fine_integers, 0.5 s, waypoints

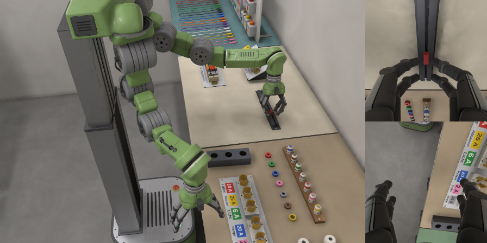R 220 -561 142, 0 0 -100, 98 22 0, 126, tips 18 -74 147, 18 74 147, -18 74 147, -18 -74 147. L 627 10 46, 0 -19 -98, 100 -1 1, 22, tips 19 19 147, 18 -20 147, -18 -21 146, -18 18 147. Base. Camera 190 -1174 1057, 2 76 -65, 99 -8 -7
22030,-56128,14192,-19656,-24486,-49,12610,1842,-7385,14667,1842,7367,14672,-1842,7368,14672,-1842,-7368,14672,62732,1036,4638,21240,21079,-2022,2232,1873,1872,14674,1842,-1959,14660,-1842,-2055,14631,-1842,1835,14695,0,0,0

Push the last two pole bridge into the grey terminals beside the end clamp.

22040,-56171,14158,-19658,-24489,-53,12610,1842,-7381,14668,1842,7362,14674,-1842,7362,14675,-1842,-7362,14675,62741,990,4095,21338,21014,-2137,391,1874,878,14675,1842,-1015,14665,-1842,-1299,14633,-1842,698,14654,1,0,0
